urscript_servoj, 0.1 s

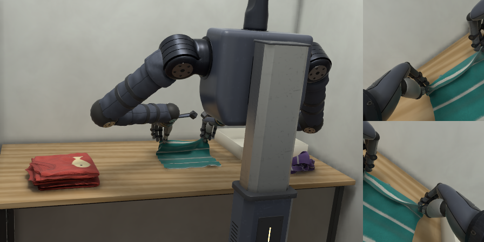R joints 32 31 -62 103 -4 -61 67, 559 -84 78, 28 8 -96, 96 7 29, 0, tips 16 40 125, 22 53 126, 3 51 125, -13 47 122, -27 49 109. L joints 39 36 -73 105 -4 -63 78, 555 102 79, 29 -6 -95, -95 3 -30, 0, tips 15 -37 125, 22 -51 126, 4 -51 126, -12 -47 122, -28 -49 109. Torso joints 760. Base. Camera -1134 630 610, 91 -32 -24, -32 -95 7
servoj([0.5628, 0.5414, -1.0854, 1.8001, -0.0616, -1.0650, 1.1693]) # right
rq_move(255) # right
set_thumb([0.016, 0.040, 0.125]) # right
set_index([0.022, 0.053, 0.126]) # right
set_middle([0.003, 0.051, 0.125]) # right
set_ring([-0.013, 0.047, 0.122]) # right
set_little([-0.027, 0.049, 0.109]) # right
servoj([0.6884, 0.6310, -1.2671, 1.8363, -0.0621, -1.0971, 1.3605]) # left
rq_move(255) # left
set_thumb([0.015, -0.037, 0.125]) # left
set_index([0.022, -0.051, 0.126]) # left
set_middle([0.004, -0.051, 0.126]) # left
set_ring([-0.012, -0.047, 0.122]) # left
set_little([-0.028, -0.049, 0.109]) # left
set_torso([0.760])
set_base([0.000, 0.000, 0.0000])

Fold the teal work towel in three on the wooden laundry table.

servoj([0.5129, 0.5716, -1.1071, 1.8770, -0.1771, -1.0691, 1.2319]) # right
set_thumb([0.016, 0.057, 0.119]) # right
set_index([0.020, 0.043, 0.123]) # right
set_middle([0.004, 0.047, 0.123]) # right
set_ring([-0.013, 0.046, 0.122]) # right
set_little([-0.028, 0.049, 0.109]) # right
servoj([0.6234, 0.6593, -1.2724, 1.9162, -0.1941, -1.1318, 1.4206]) # left
set_thumb([0.016, -0.054, 0.119]) # left
set_index([0.021, -0.042, 0.122]) # left
set_middle([0.005, -0.045, 0.123]) # left
